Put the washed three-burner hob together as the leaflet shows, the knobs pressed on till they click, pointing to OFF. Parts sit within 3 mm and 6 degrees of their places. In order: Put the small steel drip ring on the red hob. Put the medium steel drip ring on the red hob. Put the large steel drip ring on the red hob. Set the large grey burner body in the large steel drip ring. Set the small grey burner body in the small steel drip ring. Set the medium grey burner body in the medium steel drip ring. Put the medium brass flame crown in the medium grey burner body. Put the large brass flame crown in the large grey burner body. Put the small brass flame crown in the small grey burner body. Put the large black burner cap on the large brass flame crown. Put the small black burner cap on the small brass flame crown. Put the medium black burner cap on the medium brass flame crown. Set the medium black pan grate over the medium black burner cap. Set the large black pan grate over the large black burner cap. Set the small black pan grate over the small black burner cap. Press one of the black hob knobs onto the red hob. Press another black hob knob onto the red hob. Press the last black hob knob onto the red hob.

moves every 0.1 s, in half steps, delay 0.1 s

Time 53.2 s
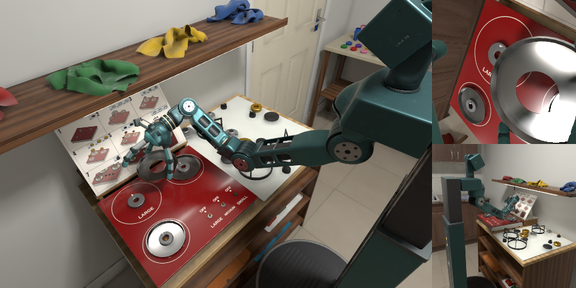C542 R423663399454579461560561552148t500419651i581547647m419547647e514658406

R435536424497502505500
R445540434497506505500
R458540444498508504500
R474538462497506503500
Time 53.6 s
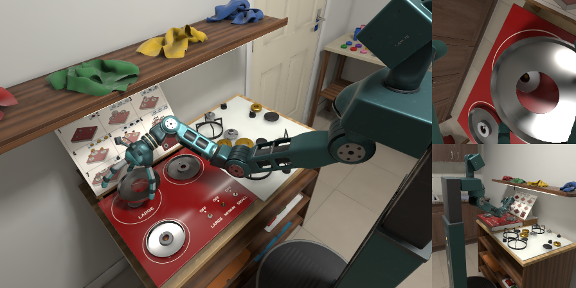C542 R412670386451577460559564549148t500419651i581547647m419547647e510658398

R484532477498504501500
R494520492
hold
hold
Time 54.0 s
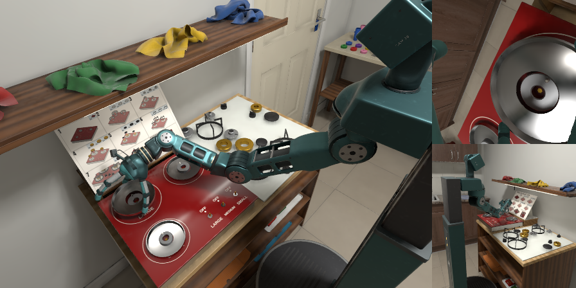C542 R409675382449577460560564547148t500419651i581547647m419547647e511659395

hold
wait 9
R503500500
R504502499
R506506498
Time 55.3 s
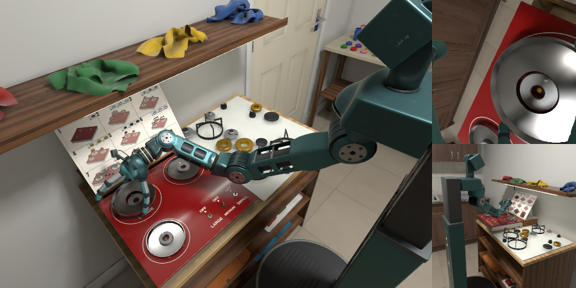C542 R410676382449576460560564547148t500419651i581547647m419547647e511660395

hold
R500506500
R500508500
R500510500
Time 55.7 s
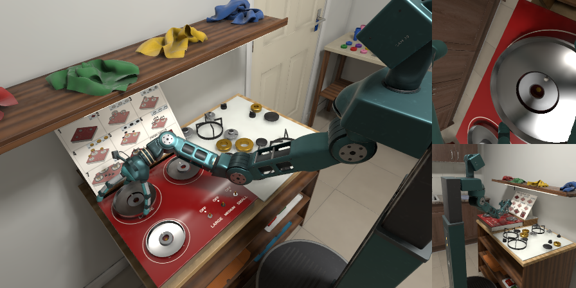C542 R410677382449576460560564547148t500419651i581547647m419547647e511661395

R500510500
R501512502
R501512502
R500512500
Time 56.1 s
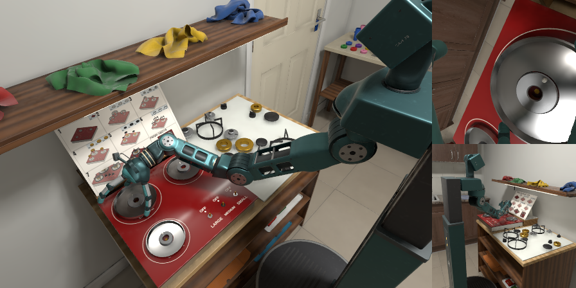C542 R410679382449576460560564547148t500419651i581547647m419547647e512661395

R500508500
hold
hold
hold
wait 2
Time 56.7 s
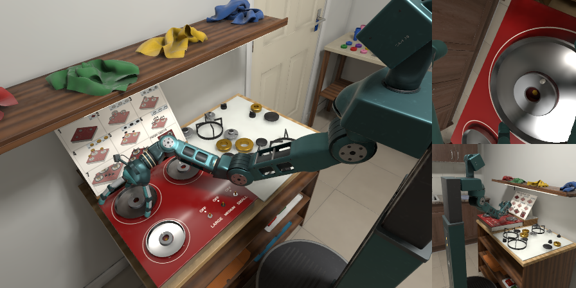C542 R410681382449576460560564547148t500419651i581547647m419547647e512662395

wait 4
Rt500495498i488493505m511493505
Rt500486494i499500500m501500500
Rt500481491i506504495m494504495
Rt500484492i507504494m493504494
Ri507504494m493504494
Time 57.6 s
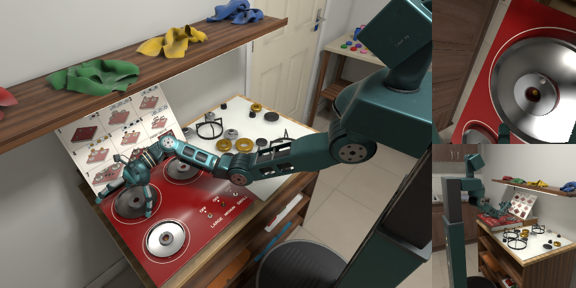C542 R410681382449576460560564547148t500401643i585549644m415549643e512662395

Rt500497498i503502497m497502497
Rm499500500
hold
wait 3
R501490502
